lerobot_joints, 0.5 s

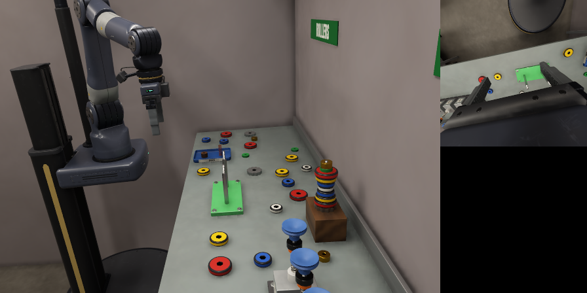R joints 55 18 84 0 77 -55, 293 -333 305, 0 0 -100, 0 100 0, 110. Torso joints 520. Base. Camera 425 -1276 580, 4 93 -36, 99 -7 -9
{"j1.pos": 55.0, "j2.pos": 18.1, "j3.pos": 84.4, "j4.pos": 0.0, "j5.pos": 77.5, "j6.pos": -55.1, "grip.pos": 100, "t1.pos": 519.7, "forward.pos": 0.0, "left.pos": 0.0, "turn_left.pos": 0.0}

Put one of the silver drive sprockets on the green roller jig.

{"j1.pos": 55.1, "j2.pos": 18.2, "j3.pos": 84.3, "j4.pos": 0.0, "j5.pos": 77.5, "j6.pos": -55.1, "grip.pos": 100, "t1.pos": 519.7, "forward.pos": 59.7, "left.pos": 87.7, "turn_left.pos": -5.0}
